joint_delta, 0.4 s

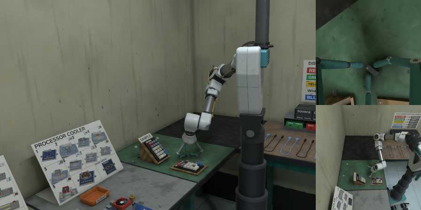R joints 62 47 -123 119 27 -82 -27, 409 -275 -9, 25 -37 -89, -50 74 -45, 31, tips 0 -22 168, 19 11 168, -19 11 168. Torso joints 504. Base. Camera -156 1266 724, 42 -88 -24, -91 -42 -6

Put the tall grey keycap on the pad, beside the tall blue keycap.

R503502501506502496499503t500499500i501501500m499501500
